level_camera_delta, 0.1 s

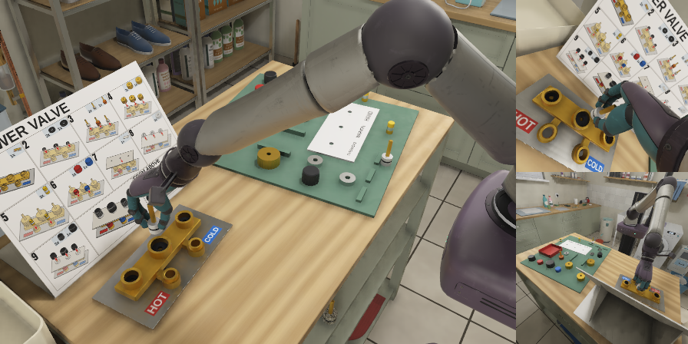R -203 635 609, 0 100 0, -93 0 36, 17, tips 15 31 124, 24 62 125, 6 64 125, -10 43 56, -22 42 51. Base. Camera 1577, 0 64 77, 100 0 0

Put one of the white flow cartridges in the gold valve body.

R479501436500500500485t502522492i498489496m500488495r500500501l501500500 B500500500
